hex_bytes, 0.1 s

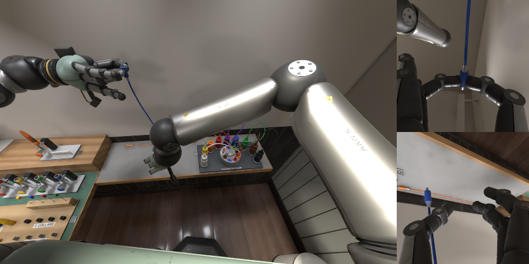R -152 499 311, -30 85 43, -82 0 -57, 29, tips 0 -24 145, 23 41 146, 0 23 147, -23 41 147. L -180 140 346, 100 0 7, -7 0 100, 4, tips 0 12 128, 23 -83 144, 0 -9 130, -23 -78 145. Base. Camera 1512, 0 72 69, 100 0 0

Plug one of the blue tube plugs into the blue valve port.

800800800800800800C37800800800800800800800800800800800800800800800800800800FFF800800800800800800800800800800800800800800800
